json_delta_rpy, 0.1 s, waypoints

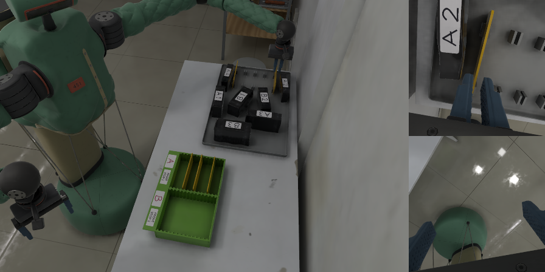R 485 -497 235, 0 0 -100, -32 -95 0, 110. L 724 658 99, 0 -1 -100, -94 -33 0, 12. Camera 1077 -668 1104, -33 58 -75, 86 50 1

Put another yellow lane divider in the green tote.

{"right": {"position": {"x": -0.2, "y": 0.0, "z": 0.1}, "rotation": {"roll": 0.0, "pitch": 0.0, "yaw": 0.4}}, "left": {"position": {"x": 0.9, "y": -1.6, "z": 0.3}, "rotation": {"roll": 0.4, "pitch": 0.2, "yaw": 0.3}}}
